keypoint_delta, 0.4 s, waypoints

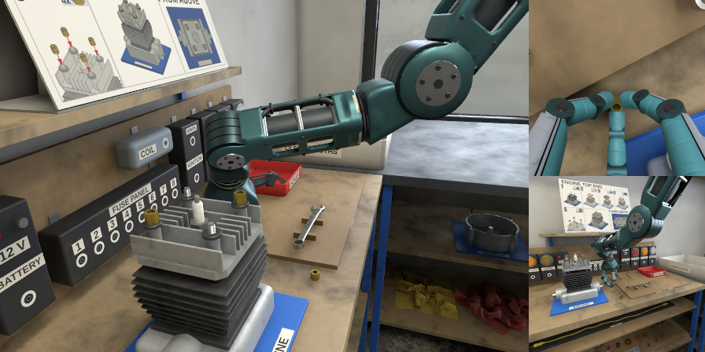R -66 375 565, 0 100 0, 19 0 -98, 8, tips 0 -12 152, 11 6 152, -11 6 153. Base. Camera 1231, -1 37 93, 100 4 0

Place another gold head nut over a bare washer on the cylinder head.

R496365492494499488506499510t500508496i489494493m511493493 B500500500
